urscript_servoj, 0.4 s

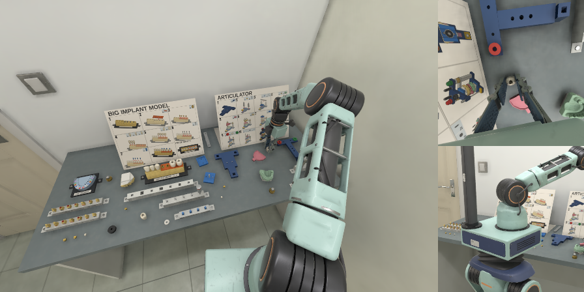R joints 27 64 20 70 -24 50 -114, 624 -160 27, 0 0 -100, -93 -38 0, 25. Torso joints 407. Base. Camera -1 133 741, 67 -2 -74, -3 -100 0
servoj([0.4654, 1.1195, 0.3545, 1.2261, -0.4165, 0.8666, -1.9819])
rq_move(210)
set_torso([0.407])
set_base([0.000, 0.000, 0.0000])

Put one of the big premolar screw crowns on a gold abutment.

servoj([0.4651, 1.0651, 0.3644, 1.2594, -0.4077, 0.8886, -1.9722])
rq_move(255)
